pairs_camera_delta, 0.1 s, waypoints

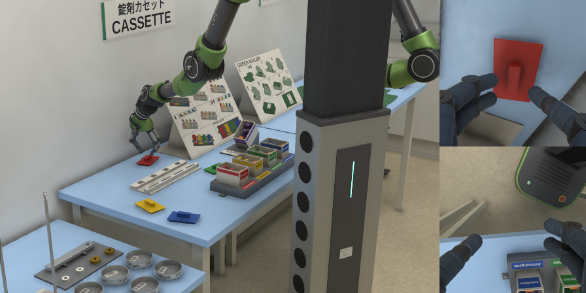R 398 -50 2168, -1 94 34, -55 28 -79, 68, tips 0 -43 145, 12 42 147, -12 42 147. L -276 13 2295, 13 87 47, -95 -3 31, 33, tips 0 26 145, 12 -24 147, -12 -25 147. Base. Camera 860, 0 -94 -35

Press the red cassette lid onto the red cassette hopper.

R: position x=+0 y=+0 z=+0 rotation rx=+0.2 ry=+0.1 rz=-0.7 grip=-1 thumb thumb_x=+0 thumb_y=+0 thumb_z=+0 index index_x=+0 index_y=+1 index_z=+0 middle middle_x=+0 middle_y=+1 middle_z=+0 | L: position x=+0 y=+0 z=+0 rotation rx=-0.1 ry=+0.0 rz=+0.1 grip=+1 thumb thumb_x=+0 thumb_y=+1 thumb_z=+0 index index_x=+0 index_y=+0 index_z=+0 middle middle_x=+0 middle_y=+0 middle_z=+0 | base forward=+0 left=+1 turn_left=+0.0
